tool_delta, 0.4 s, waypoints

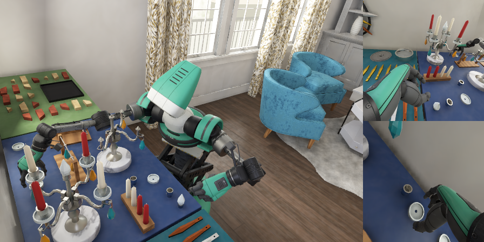R -562 847 797, 0 100 0, -55 0 -83, 47, tips 15 4 124, 15 89 125, 7 44 74, -10 40 66, -22 39 60. L 115 689 665, -49 72 49, 71 0 70, 14, tips 15 -26 124, 16 -68 126, 6 -43 74, -10 -40 66, -21 -39 59. Base. Camera 891, 5 52 85, 100 -9 0

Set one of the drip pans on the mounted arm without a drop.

R499500529500500499500t500500500i500500500m500500500r500500499l501500500 L500500500500500500501t500500500i500500500m499500500r500500500l500500500 B500500500
